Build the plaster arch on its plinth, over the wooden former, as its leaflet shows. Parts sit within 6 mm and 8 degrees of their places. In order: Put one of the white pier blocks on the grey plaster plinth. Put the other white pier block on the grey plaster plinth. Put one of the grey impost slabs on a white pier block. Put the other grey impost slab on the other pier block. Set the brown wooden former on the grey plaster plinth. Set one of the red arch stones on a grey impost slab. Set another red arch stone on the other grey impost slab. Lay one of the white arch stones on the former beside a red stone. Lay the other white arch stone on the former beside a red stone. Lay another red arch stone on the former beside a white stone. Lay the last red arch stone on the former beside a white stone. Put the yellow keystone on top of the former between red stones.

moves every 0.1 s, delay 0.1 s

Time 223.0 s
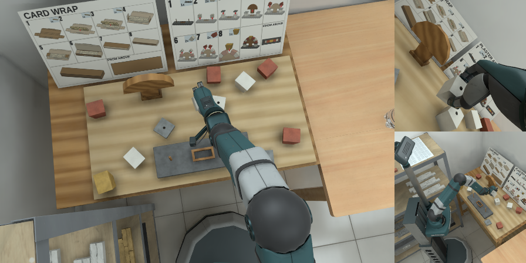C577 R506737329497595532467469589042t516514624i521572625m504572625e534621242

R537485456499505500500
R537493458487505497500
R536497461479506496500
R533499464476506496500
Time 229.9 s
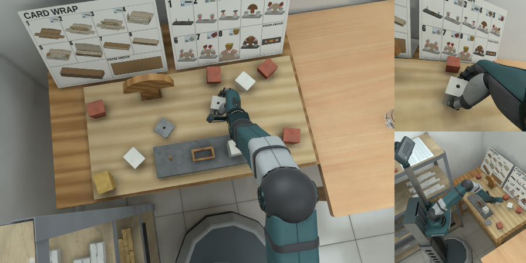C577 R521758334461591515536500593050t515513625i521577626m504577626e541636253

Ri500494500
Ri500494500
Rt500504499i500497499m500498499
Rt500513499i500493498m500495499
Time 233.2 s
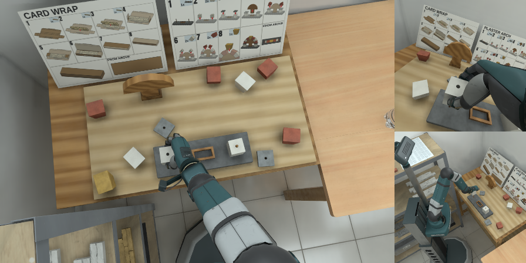C577 R480734285458591499498500600044t515514624i521571625m504574625e524608225

R501504499
R501504500
R500503500
hold
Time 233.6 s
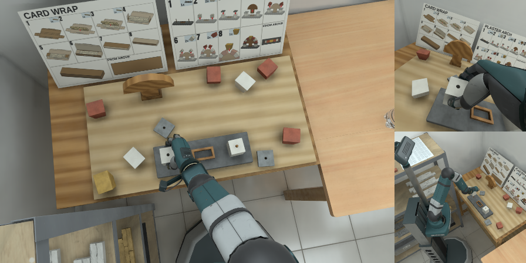C577 R480736285458591499499500600044t515514624i521571625m504574625e523609226

hold
hold
R501509500
R501519500
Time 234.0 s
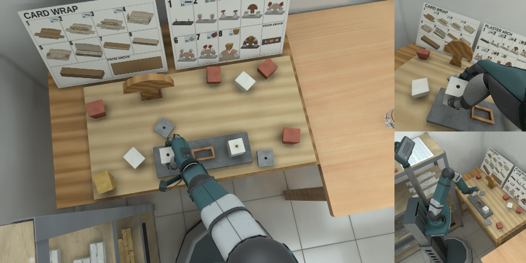C577 R480736285458591499498500600044t515514624i521571625m504574625e523609226

R500527500
R500529500
R500525500
R501519500
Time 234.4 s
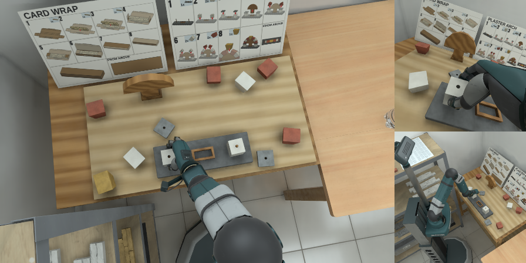C577 R480748285458591499498500600044t515514624i521571625m504574625e520617232

R501510500
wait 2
R500501500t501511499i500493499m500496499
Rt500499500i500499500m500499500
Rt500498500i500502500m500502500
Rt500496500i500504500m500504500
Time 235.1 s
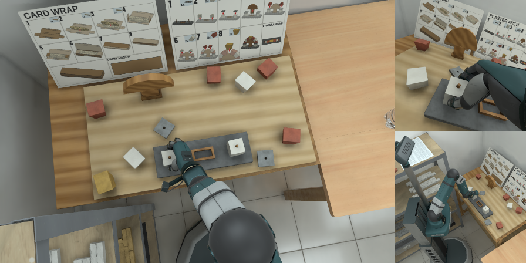C577 R480752285458591499499500600047t515512624i521572626m504575625e518621235

Rt500492500i500514500m500510500
Ri500513500m500510500
Rt500498500i500509500m500506500
Rt500502500
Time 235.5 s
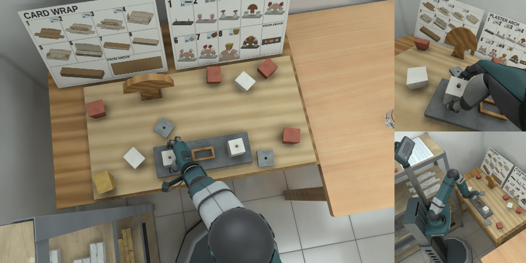C577 R480752285458591499498500600064t515505624i521584626m503584625e518621235

hold
hold
R502485500m501500500
R503471500
R502468499
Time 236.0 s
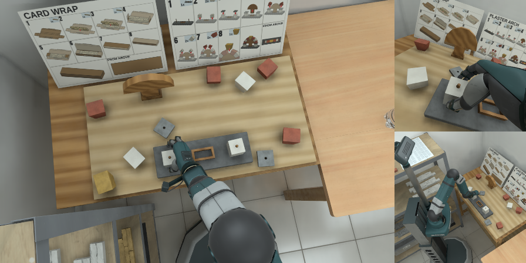C577 R480750285458591499499500600062t515508624i521585626m504585625e519619234

R501474499
R500486501
R500495500
hold
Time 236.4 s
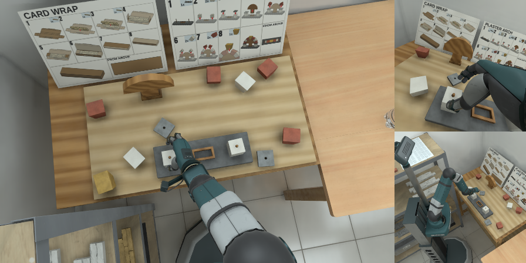C577 R481739285458591500499500600062t515508624i521585626m504585625e523611228

R500500500500500500500
hold
Rt500498500i499503500m500495499
Rt500492501i497510501m500479490
Rt500485500i495515500m501465472
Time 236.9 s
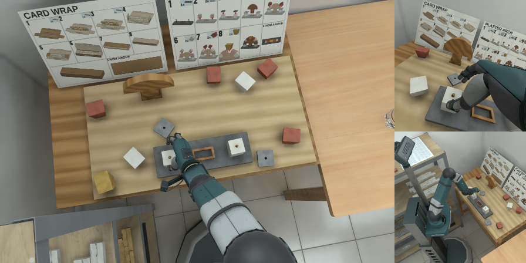C577 R480739285458591500499500600062t515508624i521586626m504584625e523611228

Rt500483498i495515498m501466457
Rt501487498i497510497m503479464
hold
Rm500498493
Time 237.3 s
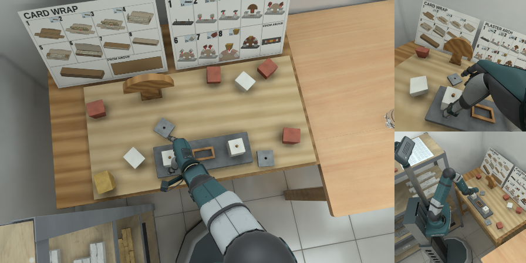C577 R480739285458591500499500600069t515491624i516603625m506545585e523611228

Rm500500495
Rm500500496
Rm500500497
hold
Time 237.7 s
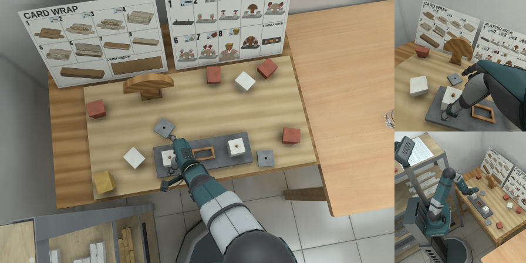C577 R480739285458591500499500600072t516488623i516605624m506544576e523611228

R499499502500499499500t499512502i499489502
R496495512503494494500t499515502
R492492523506487489500t500508501i500490501
R488494531509481483500t500503499i500494500
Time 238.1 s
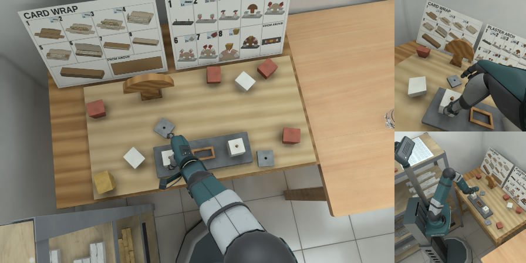C577 R479738288463593500492497600056t515499625i515596625m506543575e523611228

R486499534510476480500t500502499
R487506533511474478500t500499500
R488513530512473478500t500507501i500493501m500500499
R489520525512472478500t500502500i500499500m500500499
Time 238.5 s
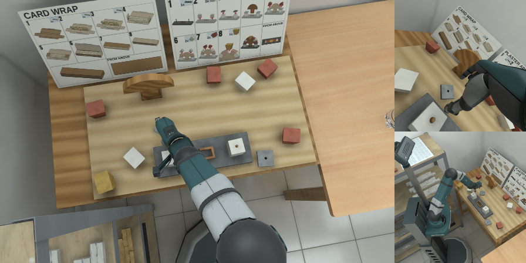C577 R474740304495600508451491587052t515500625i515590625m506543574e519618233

R490525521512472479500i500501500m500501500
R492530517511474481500m500500501
R494532513510477483500
R497529507507485489500
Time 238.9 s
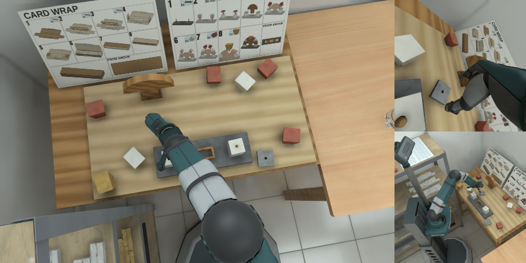C577 R472752312517595526421498561050t515503624i515591625m506544575e514630240

R499523502504492495500
R500512500502497498500
hold
hold
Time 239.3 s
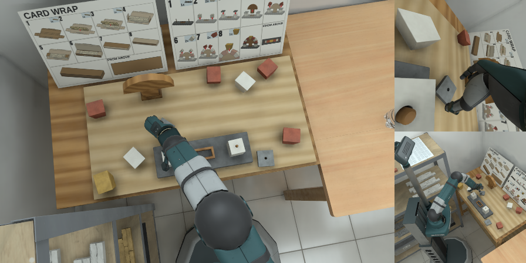C577 R471758313520593531416500555050t515503624i515591625m506544575e513635242

R500500499
hold
R500501500t500506500i500495500
R500507500
R500513500t500506500i500495500
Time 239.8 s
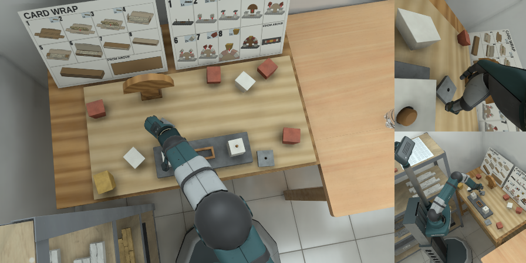C577 R471758313520593531416500555046t515505624i515589625m506544575e513635242

R500516500t500505500i500495500
R500515500t500505500i500495500
R500512500t500505500i500495500
R500508500t500499500i500495500
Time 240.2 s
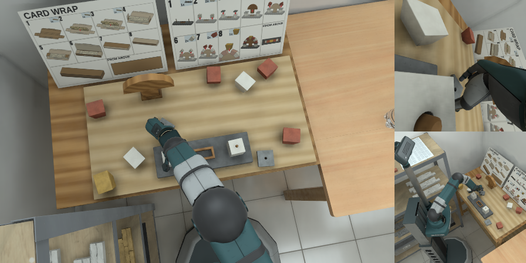C577 R471765313520593530416500555037t515511624i515583625m506544575e511639244

R500504499i500495500
Rt500502500i500498500m500500499
Rm500500497
Rt501504500i501498500
Rm500500497
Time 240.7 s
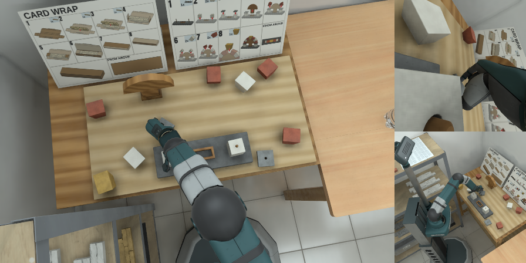C577 R471766313520593531416500555036t514511624i515581625m506544574e511641244

R500502500499501501500
R501502501494507504500
R501502502490514507500
R502502503488519510500
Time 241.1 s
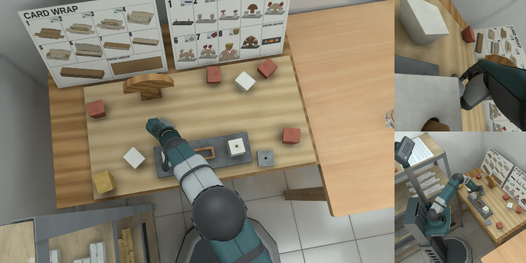C577 R471766313518595525420500561036t514512624i515581625m506544571e512641245

R503502503487522512500
R504502503488524513500
R504502502490524514500t503503500m500500499
R504502501491524515500
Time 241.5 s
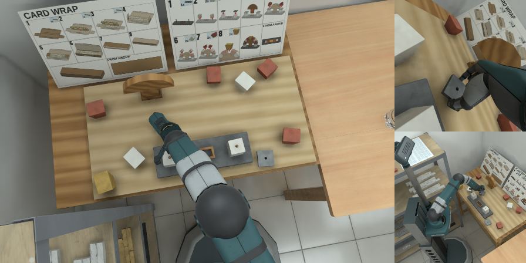C577 R471766314507600506440500580036t514512624i516581625m506544571e513641245

R505502501492524515500
R505502501494524516500
R505502500495523517500
R504503500497519515500
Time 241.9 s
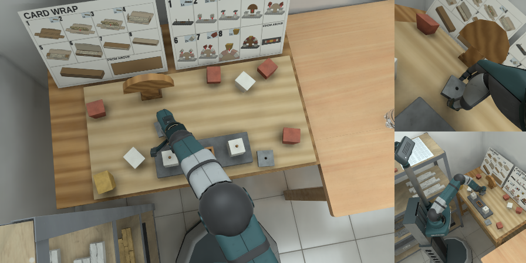C577 R472766314485599496471500596035t515512624i516581625m506544570e515641246

R503503500498515512500
R502503499499508507500
R502502500500503503500
R501502500
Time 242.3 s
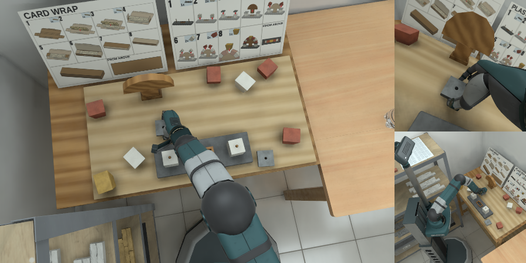C577 R472766314468595498492500600035t516512624i516581625m506544570e515641247

R501502500
Rt500505500i499495500
Rt500510500i500490499m500500499
Rt501516499i501484498m500500497
Rt501517498i501484498
